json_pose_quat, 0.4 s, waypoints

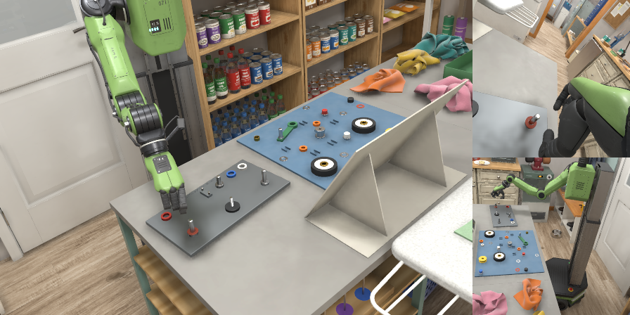R 688 -154 95, 0 0 -100, 100 0 0, 23, tips 16 20 107, 16 73 107, 6 43 74, -10 40 66. Base. Camera 1549 -275 760, -80 26 -54, 38 92 -12
{"arm": {"position": [0.688, -0.154, 0.095], "rotation": [0.001, 0.707, 0.707, 0.000], "gripper": 0.023, "thumb": [0.016, 0.020, 0.107], "index": [0.016, 0.073, 0.107], "middle": [0.006, 0.043, 0.074], "ring": [-0.010, 0.040, 0.066]}, "base": [0.000, 0.000, 0.000]}

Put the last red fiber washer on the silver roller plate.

{"arm": {"position": [0.673, -0.161, 0.099], "rotation": [0.000, 0.713, 0.701, -0.001], "index": [0.016, 0.074, 0.107]}}
